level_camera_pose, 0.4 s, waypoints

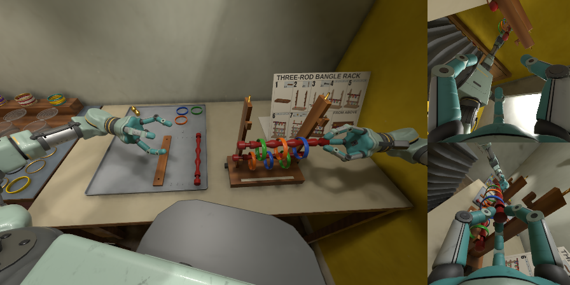R 332 339 301, -100 -4 -5, -3 -26 96, 19, tips 0 -14 146, 16 10 146, -16 10 145. L -164 341 328, 95 0 -30, 29 -19 94, 86, tips 0 51 147, 44 -25 147, -44 -26 147. Base. Head 12 48. Camera 552, 0 75 67, 100 0 0
R583585325400496495497474596019t500500500i500500500m500500500 L459585332595500470529481594086t500500500i500500500m500500500 B500500500 E500500

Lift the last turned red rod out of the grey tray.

R582585332400496495497474596004t499519489i467485474m530487480 Lm501500500 E499500
